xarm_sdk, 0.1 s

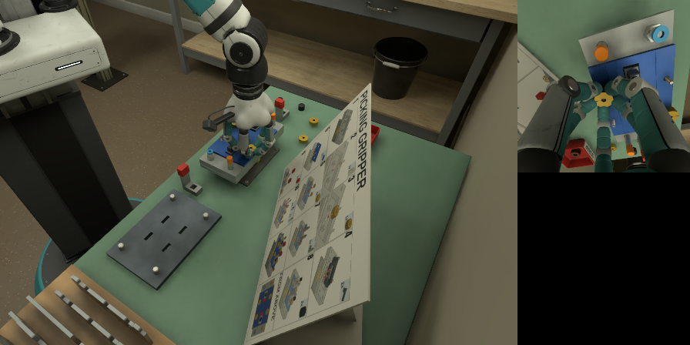R 460 396 84, 0 0 -100, -66 75 0, 19, tips 0 -17 146, 16 -6 146, 11 14 147, -10 14 146, -17 -5 146. Base. Camera 961 76 636, -56 38 -73, 58 82 -2
arm.set_servo_cartesian([459.8, 395.8, 83.6, 179.9, 0.0, -138.4])
arm.set_gripper_position(100)
arm.move_thumb(0.0, -17.1, 145.9)
arm.move_index(15.9, -6.0, 146.0)
arm.move_middle(10.8, 13.8, 146.6)
arm.move_ring(-10.2, 14.0, 146.3)
arm.move_little(-16.7, -4.7, 145.9)
base.move(0.0, 0.0, 0.0)

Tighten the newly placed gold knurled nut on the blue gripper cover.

arm.set_servo_cartesian([460.1, 395.6, 84.5, 180.0, 0.0, -163.4])
arm.set_gripper_position(21)
arm.move_thumb(0.0, -2.2, 137.1)
arm.move_index(-4.8, 1.6, 132.0)
arm.move_middle(-4.9, -4.4, 131.7)
arm.move_ring(3.7, -4.2, 131.7)
arm.move_little(4.3, 0.8, 132.9)
base.move(0.1, 0.0, 0.0)
